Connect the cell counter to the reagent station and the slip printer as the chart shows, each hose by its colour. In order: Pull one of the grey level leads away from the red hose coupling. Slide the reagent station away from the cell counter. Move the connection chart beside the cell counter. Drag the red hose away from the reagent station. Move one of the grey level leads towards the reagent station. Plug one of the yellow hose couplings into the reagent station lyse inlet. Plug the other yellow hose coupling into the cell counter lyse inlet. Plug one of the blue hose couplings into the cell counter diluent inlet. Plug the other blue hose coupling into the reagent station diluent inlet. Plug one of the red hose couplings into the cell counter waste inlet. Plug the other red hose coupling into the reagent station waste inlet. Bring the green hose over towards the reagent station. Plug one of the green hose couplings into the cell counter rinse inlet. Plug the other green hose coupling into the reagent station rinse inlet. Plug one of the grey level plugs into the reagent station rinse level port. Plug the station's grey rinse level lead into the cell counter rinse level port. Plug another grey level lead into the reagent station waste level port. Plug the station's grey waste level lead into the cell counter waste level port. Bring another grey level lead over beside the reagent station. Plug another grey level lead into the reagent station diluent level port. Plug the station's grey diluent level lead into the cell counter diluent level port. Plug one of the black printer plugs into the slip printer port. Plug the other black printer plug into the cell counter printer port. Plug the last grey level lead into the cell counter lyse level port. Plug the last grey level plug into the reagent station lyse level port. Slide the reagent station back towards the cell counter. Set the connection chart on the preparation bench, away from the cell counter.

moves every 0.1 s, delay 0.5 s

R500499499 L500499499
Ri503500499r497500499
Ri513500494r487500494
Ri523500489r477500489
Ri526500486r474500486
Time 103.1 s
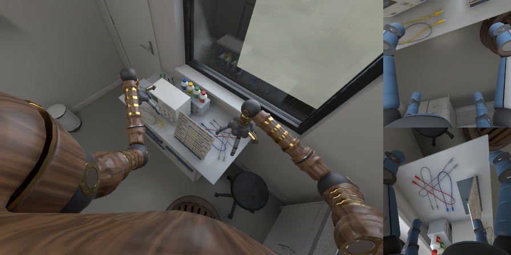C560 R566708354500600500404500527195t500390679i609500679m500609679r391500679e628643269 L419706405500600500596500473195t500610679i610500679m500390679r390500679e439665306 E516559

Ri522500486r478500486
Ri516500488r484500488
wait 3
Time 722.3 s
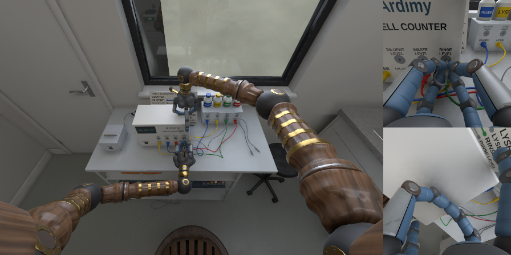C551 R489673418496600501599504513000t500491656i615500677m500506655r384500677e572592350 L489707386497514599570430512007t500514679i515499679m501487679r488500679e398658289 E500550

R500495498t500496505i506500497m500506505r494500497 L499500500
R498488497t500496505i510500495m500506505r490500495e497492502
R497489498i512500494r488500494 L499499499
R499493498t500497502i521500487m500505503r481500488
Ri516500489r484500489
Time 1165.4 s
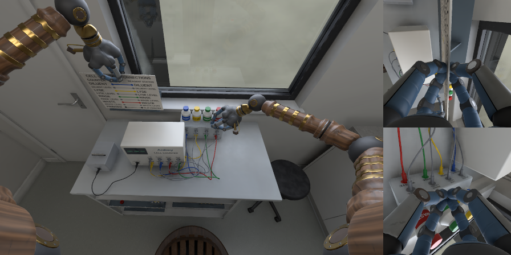C551 R539681402437575517447441562004t500488679i512500680m500512680r488500680e644609304 L415599404501596527430481569002t500512677i510499678m501489678r490501678e352564307 E500550

R526536511505501501500e485524498 Lt504477483
R517539514e479522506 Lt504477484
R508541515502501500500e473521515 Lt504477484
R501535514e473517517 Lt504477484
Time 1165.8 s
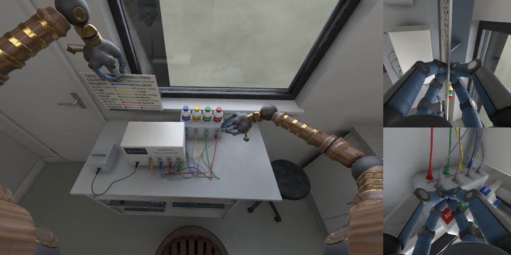C551 R556693405435572523449436557004t500488679i512500680m500512680r488500680e644619295 L415599405501596527430481569002t500512677i510499678m501489678r490501678e352564307 E500550

R499527511e477512516 Lt504477484
R499515505e486506511 Lt504477484
Lt504477484
Lt504477484
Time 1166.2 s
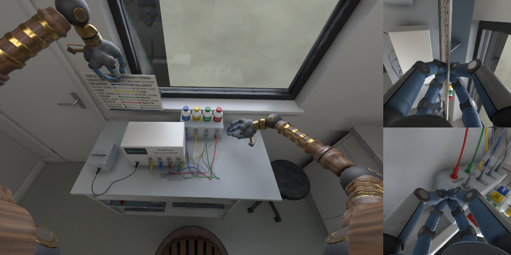C551 R565710411433570527450432554004t500488679i512500680m500512680r488500680e636629296 L415599405501596527430481569002t500512677i510499678m501489678r490501678e351564307 E500550

R500498499501500500500 Lt504477484
Lt504477484m493543460
Lt504477484
Lt504477484
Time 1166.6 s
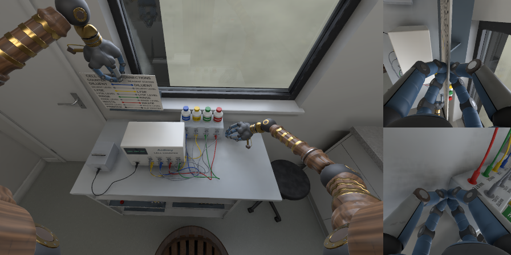C551 R566721414434569528451431554004t500488679i512500680m500512680r488500680e631633298 L415600404501596527430481569002t500512677i510499678m501489678r490501678e352564307 E500550

Lt504477484
Lt504477484
R499498498 Lt504477484r534481472
Lt504477484
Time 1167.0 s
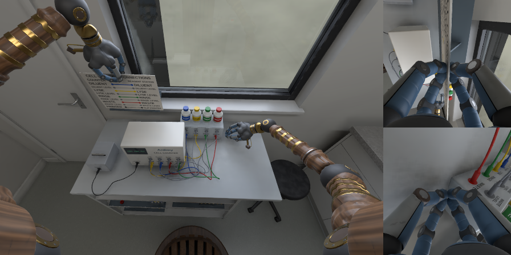C551 R566720415434569528451431553004t500488679i512500680m500512680r488500680e630633299 L415599405501596527430481569002t500512677i510499678m501490678r490501678e352564307 E500550

Lt504477484
Lt504477484i459512463
Lt504477484
R498499500 Lt504477484
R495499501 Lt504477484
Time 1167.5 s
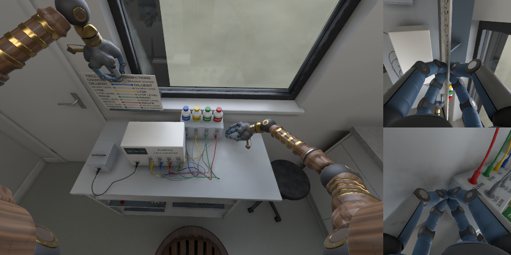C551 R565720415434569528451431553004t500488679i512500680m500512680r488500680e631633298 L415599404501596527430481569002t500512677i510499678m501489678r490501678e352564307 E500550

R492498502500499500500 Lt504477484
R491498503 Lt504477484
R490498503 Lt504477484
R491498503 Lt504477484
R492498502 Lt504477484
R492498501 Lt504477484
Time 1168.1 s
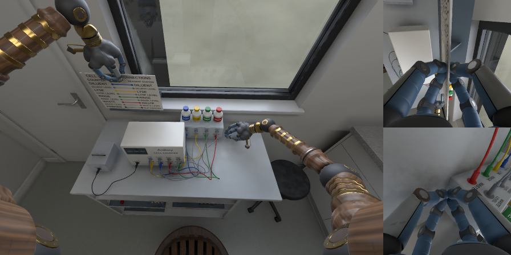C551 R564720415434569528451431553004t500488679i512500680m500512680r488500680e629633300 L415599405501596527430481569002t500512677i510499678m501490678r490501678e352564307 E500550

R490499501i496501498m500497498 Lt504477484
R488499502i495502497m501496497 Lt504477484
R486499502i495504497m502496497 Lt504477484
R484500502i495507497m503497498e491498512 Lt504477484
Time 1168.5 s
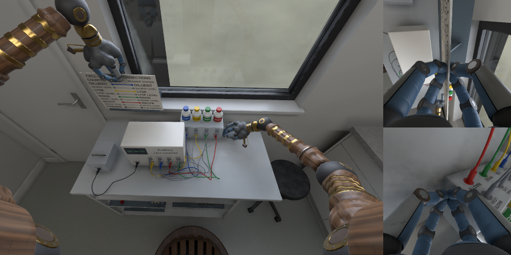C551 R560720417433569528450431553004t500488679i512500680m500512680r488500680e628633302 L415600404501596527430481569002t500512677i510499678m501490678r490501678e352564307 E500550

R483500502i495510497m504498500e491498511 Lt504477484
Ri496513498m505500501 Lt504477484
Lt504477484
Lt504477484
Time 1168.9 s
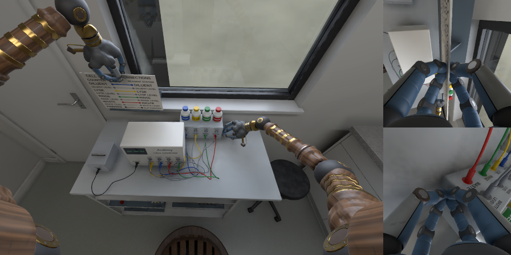C551 R557720418434570528450431553002t500487680i510497679m499509678r487499680e626633303 L415599405501596527430481569002t500512677i510499678m501490678r490501678e351564308 E500550

Lt504477484
R484500498 Lt504477484
R480500498 Lt504477484
R477500498 Lt504477484
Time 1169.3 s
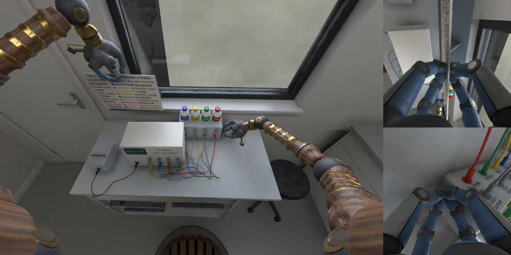C551 R556720419434570528450431553002t500486680i509497678m499508678r487498681e625632305 L414599405501596527430481569002t500512677i510499678m501490678r490501678e351564307 E500550

R474500498 Lt504477484
R473500497 Lt504477484
Ri503504502m503503501 Lt504477484m492543460
Ri505508503m506505503 Lt504477484
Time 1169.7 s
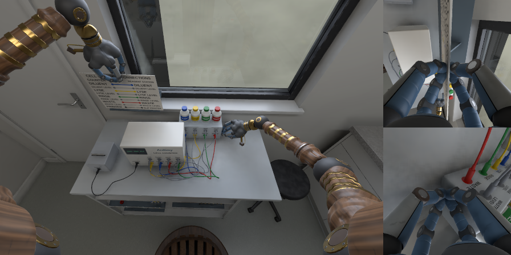C551 R556720419434570528450431553002t500486680i508497678m498508678r486498681e625632304 L414599405501596527430481569002t500512677i510499678m501490678r490501678e351564307 E500550

Ri508512504m509507504 Lt504477484
Ri511516505m512510505 Lt504477484
Ri513519506m515512506 Lt504477484
Ri516519506m518514506 Lt504477484
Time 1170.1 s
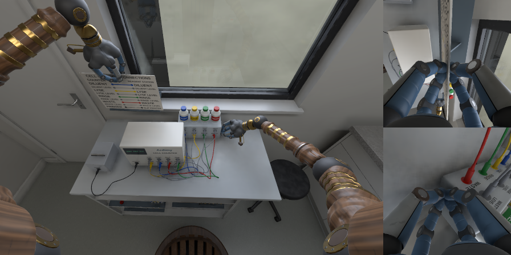C551 R554720420435570529450431553002t500485681i507496677m497507678r486497681e624632305 L414599405501596527430481569002t500512677i510499678m501490678r490501678e350564307 E500550

Lt504477484
Lt504477484
Lt504477484
Lt504477484
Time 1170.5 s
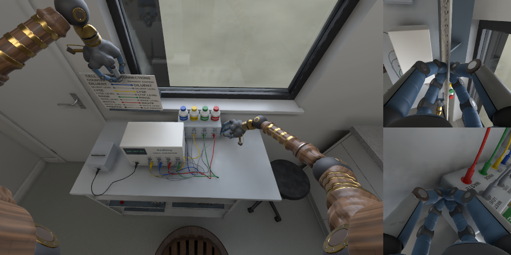C551 R554720420435570529450431553003t500485681i507496677m497507678r486497681e625632305 L414599404501596527430481569002t500512677i510499678m501490678r490501678e350564307 E500550

Lt504477484
Lt504477484m492543459
Lt504477484
Lt504477484
R477499494 Lt504477484
R474499492 Lt504477484
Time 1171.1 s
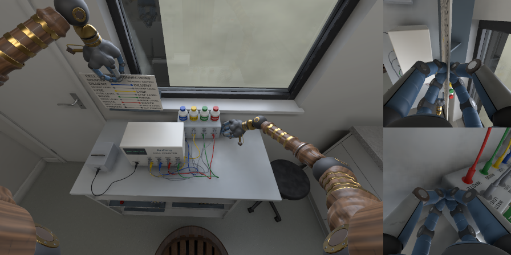C551 R554720420435570529450431553003t500486680i508498678m498509679r486498681e625632304 L414599404501596527430481569002t500512677i510499678m501490678r490501678e350564307 E500550

R472499491 Lt504477484
R470500490 Lt504477484
R470500491 Lt504477484
Ri504503503m505501500 Lt504477484
R472500492i507505505m509502500 Lt504477484
Ri510507506m513503501 Lt504477484
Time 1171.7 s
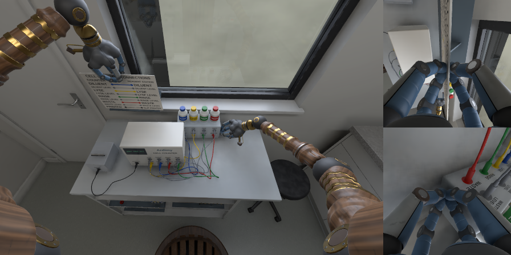C551 R553720419435570530450431553003t500486680i508498677m498509679r486498681e625632304 L414599404501596527430481569002t500512677i510499678m501490678r490501678e350564306 E500550

Ri516512508m518506503 Lt505477484
Ri524516511m519509505 Lt505477484
R480501493i526519511m519510506 Lt505477484
R485501494 Lt505477484
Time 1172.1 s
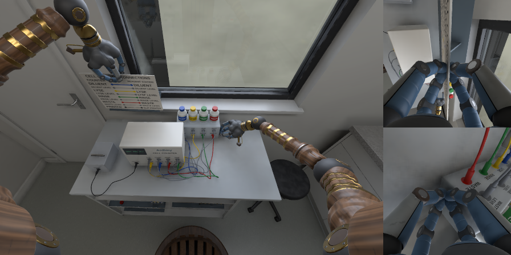C551 R552720419435570530451431553003t500486681i506498677m496509678r485498681e625632303 L414599404501596527430481569002t500512677i510499678m501490678r490501678e349564306 E500550

R489501495 Lt505477484
R491500496 Lt505477484
R494499497i506499503m508499499 Lt505477484
R497499497i509498503m512497497e493498509 Lt505477484
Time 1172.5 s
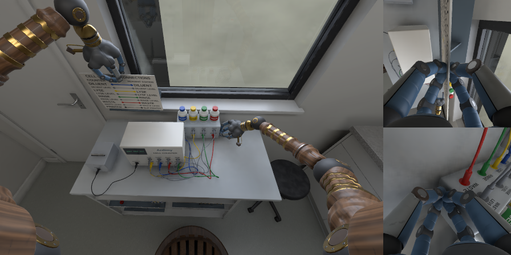C551 R551719419435570530451431553005t500483682i503497675m492508677r484496682e625632303 L414599404501596527430481569002t500512677i510499678m501490678r490501678e350564307 E500550

R501499498i512496504m515494495e494498508 Lt505477484
R505499499i515496505m518493495 Lt505477484
R505500499i507499503m514494496 Lt505477484i459513462
R502499498500499500500i498502500m500498500 Lt505477484
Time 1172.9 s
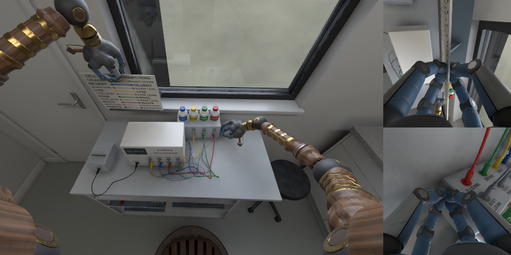C551 R554720419434570529451431553006t500486680i506502678m495512680r487498681e625633303 L414599404501596527430481569002t500512677i510499678m501490678r490501678e351564307 E500550

Ri492506498m492500501 Lt505477484
Ri493505498m491500501 Lt505477484
R500499499m495500500 Lt505477484
Lt505477484
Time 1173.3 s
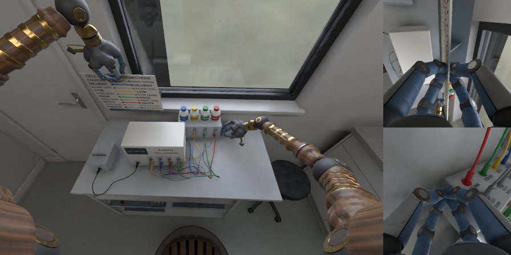C551 R557720420434569528450431553002t500488680i516496680m508510678r488500680e626632304 L415600404501596527430481569002t500512677i510499678m501490678r490501678e352564307 E500550

Lt505477484
Ri496502498 Lt505477484
Lt505477484
Lt505477484
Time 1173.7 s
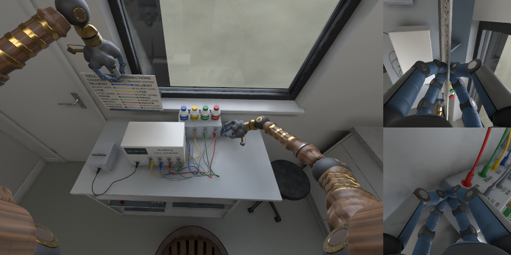C551 R557720419433569527450431552002t500489679i514498681m502510679r488501680e626632304 L415600404501596527430481569002t500512677i510500678m501490678r490501678e352564307 E500550

R500499499 Lt505477484
Lt505477484
Lt505477484
Lt505477484
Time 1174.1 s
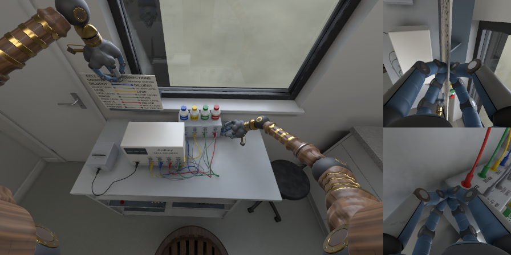C551 R557720420433569527450431552002t500489679i514498681m501511679r488501680e626632304 L415600404501596527430481569002t500512677i510500678m501490678r490501678e352564307 E500550

R502496497i495503497 Lt505477484
R508484490499500500500i492505496 Lt505477484
R512472483497500501500i494503497 Lt505477484
R511463478496500501500i496501498e525483489 Lt505477484
R503460474495499502500e525480490 Lt505477484
R494461473494498503500e520481493 Lt505477484
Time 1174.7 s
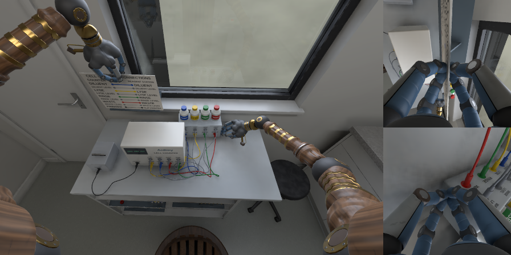C551 R558720419433569527450431553002t500489679i514498681m501511679r488501680e626632304 L415600404501596527430481569002t500512677i510500678m501490678r490501678e352564307 E500550

R485464472493498503500 Lt505477484
R478467472492499503500 Lt505477484
R472471472492498503500 Lt505477484
R468475473492498503500e503489506 Lt505477484
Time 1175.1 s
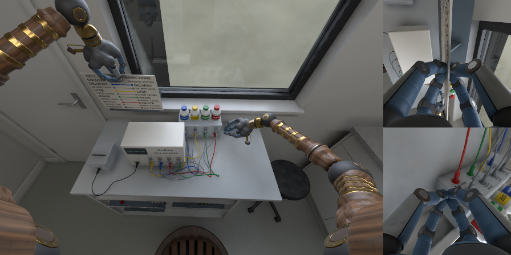C551 R561705411433570524451434556003t500489679i513500680m501512679r488500680e638625297 L415600404501596527430481569002t500512677i510500678m501490678r490501678e351564307 E500550

R465480473491498503500e499491510 Lt505477484
R462485473491498503500e496495511 Lt505477484
R460488474491498503500e492499513 Lt505477484
R459490476491499503500e490501514 Lt505477484
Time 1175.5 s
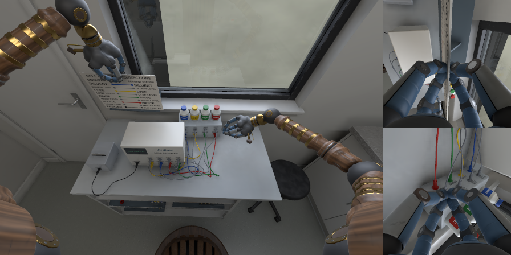C551 R552692399430570515452438563003t500489679i513500680m501512679r488500680e644619294 L415600405501596527430481569002t500512677i510500678m501490678r490501678e352564307 E500550

R458493477492499503500e488502515 Lt505477484
R458495477492498503500e486503516 Lt505477484
R458496477493498503500e484505516 Lt505477484
R457499479495499502500e483506516 Lt505477484
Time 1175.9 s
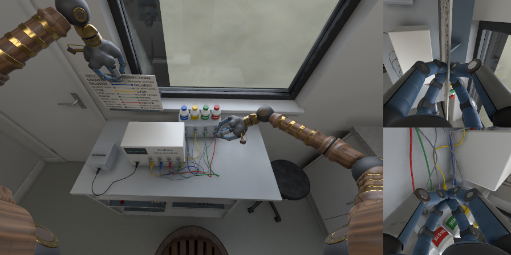C551 R536685387427568505453445569003t500489679i513500680m501512679r488500680e644616298 L415600405501596527430481569002t500512677i510500678m501490678r490501678e352564307 E500550

R459502481497500501500e483506516 Lt505477484
R466503485498500501500e484506514 Lt505477484
R474502489498500501500e486506511 Lt505477484
R483500494499500501500e489504509 Lt505477484
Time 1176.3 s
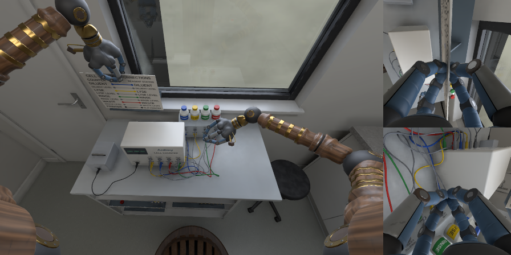C551 R518683377425566495454452575003t500489679i513500680m501512679r488500680e640616304 L415600405501596527430481569002t500512677i510500678m501490678r490501678e352564307 E500550

R489499497 Lt505477484
R491499499 Lt505477484
R491499500 Lt505477484
R491499500 Lt505477484
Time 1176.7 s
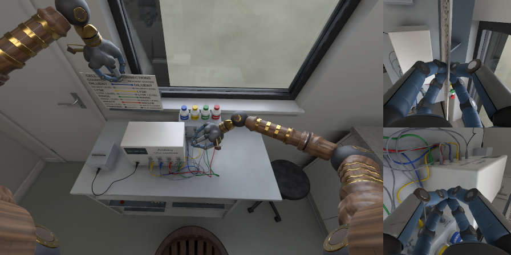C551 R502684370424565492454455577003t500489679i513500680m501512679r488500680e634618309 L415600405501596527430481569002t500512677i510500678m501490678r490501678e352564307 E500550

R490499499 Lt505477484
R490499498 Lt505477484m491543458
R491499498 Lt505477484
Ri495504498m500499500 Lt505477484
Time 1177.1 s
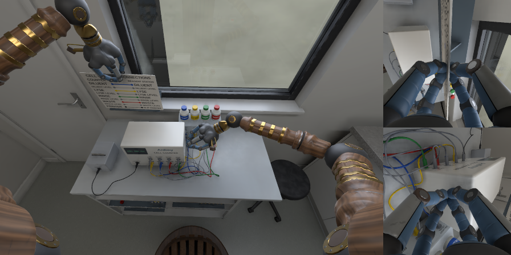C551 R497684370424564492454455577003t500489679i513500680m501512679r488500680e631618311 L415599405501596527430481569002t500512677i510500678m501490678r490501678e352564307 E500550

Ri494506498 Lt505477484
Ri493509498 Lt505477484
Ri492511497 Lt505477484
R493500498i492513497 Lt505477484
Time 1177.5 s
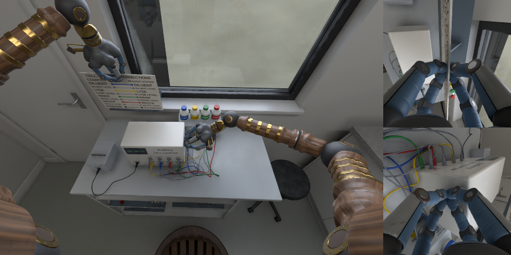C551 R493683370424564492454455577002t500488680i511497679m500510678r487499680e629618313 L415599405501596527430481569002t500512677i510500678m501490678r490501678e351564307 E500550

R490500497i492514496 Lt505477484
R488500496i493516495 Lt505477484
R487501493i494517494m503500500 Lt505477484
R488501491i496518494m503500500e495500504 Lt505477484
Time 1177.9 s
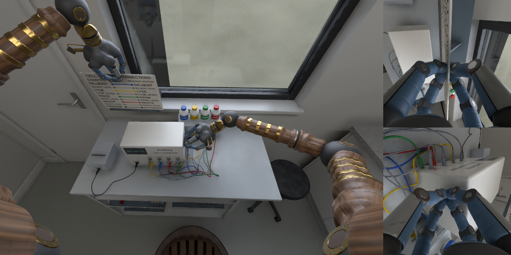C551 R493683370424564492454455577003t500487680i510498680m499510679r487499680e628619313 L415599405501596527430481569002t500512677i510500678m501490678r490501678e351564308 E500550

R488500489i497517495m506500500 Lt505477484
R488499488i501515498m511499501 Lt505477484
R489499488i506511503m518499501 Lt505477484
R489499488i509506506m519499501 Lt505477484
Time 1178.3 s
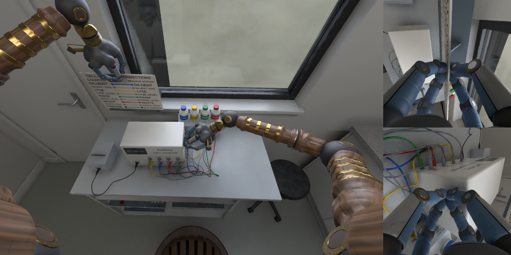C551 R492683370424565492454455577002t500488680i508499678m497510679r486499681e628618313 L414599405501596527430481569002t500512677i510500678m501490678r490501678e351564307 E500550

R489499489i509500507m519499501 Lt505477484
Ri510494507m519499500 Lt505477484
R489500492 Lt505477484
Lt505477484
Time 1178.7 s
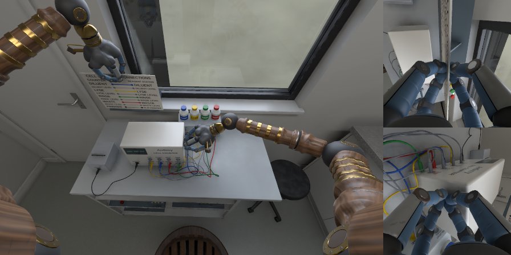C551 R492684367424565493455455577002t500488679i504506673m491510679r484497682e630618312 L415599404501596527430481569002t500512677i510500678m501490678r490501678e351564307 E500550

R489500493 Lt505477484
R486500493 Lt505477484
R483500493 Lt505477484
R481501492 Lt505477484
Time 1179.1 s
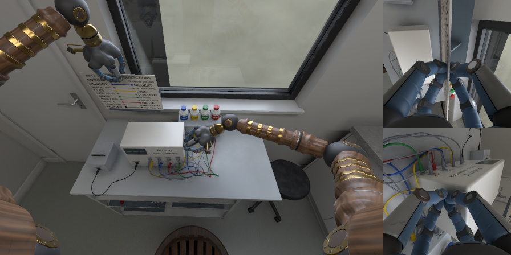C551 R492683366424565494455455577002t500487680i504502675m492508679r484496682e630618312 L414599404501596527430481569002t500512677i510500678m501490678r490501678e351564307 E500550

R480501491 Lt505477484
R479501488m513504501 Lt505477484
R479501485i514501508m518507501 Lt505477484i459514462
R481501484i517502509m518510502 Lt505477484
R482501484i521501511m518512504 Lt505477484
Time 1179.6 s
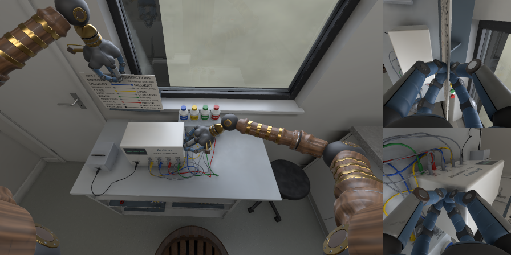C551 R491683366424565493455455577001t500486681i504500675m491507678r484495682e629618313 L414599404501596527430481569002t500512677i510500678m501490678r490501678e350564307 E500550

Ri525501512m518512507 Lt505477484
Ri526501512m518507506 Lt505477484
Lt505477484
Lt505477484
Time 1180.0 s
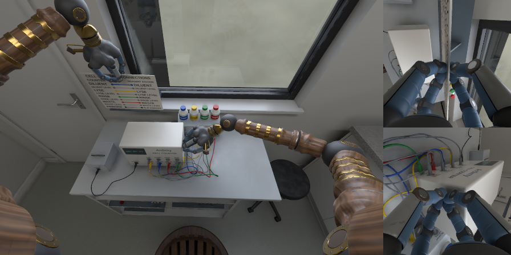C551 R490683364424565494455455577002t500486681i502500674m490508676r484495682e629618312 L414599404501596527430481569002t500512677i510500678m501490678r490501678e350564306 E500550

Lt505477484
Lt505477484
Lt505477484
Lt505477484
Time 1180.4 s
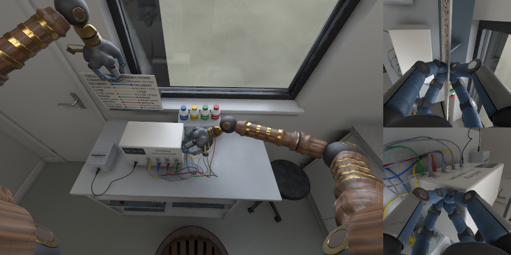C551 R489683363424565494456455577003t500485681i504499675m490509676r485495681e629618312 L414599404501596527430481569002t500512677i510500678m501490678r490501678e350564307 E500550

Lt505477484
Lt505477484
Lt505477484
Lt505477484
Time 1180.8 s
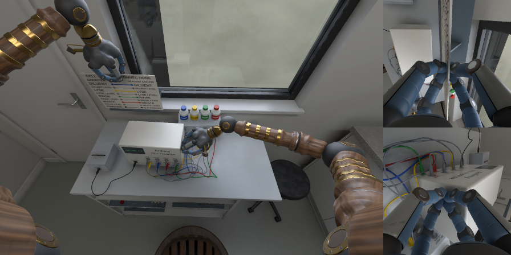C551 R489684362424565493455455577003t500485681i505499675m492508677r485495681e629618312 L414599404501596527430481569002t500512677i510500678m501490678r490501678e351564307 E500550

Lt505477484
Lt505477484
Lt505477484
Lt505477484
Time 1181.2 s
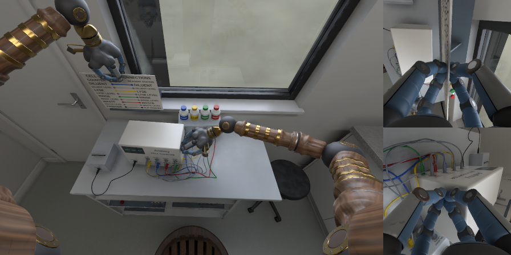C551 R489684362424565493455455577003t500485681i507499676m494508677r485495681e629618313 L414599404501596527430481569002t500512677i510500678m501490678r490501678e351564307 E500550

Lt505477484
Lt505477484
Ri500503502m505504503 Lt505477484
Ri498506502m507507504 Lt505477484
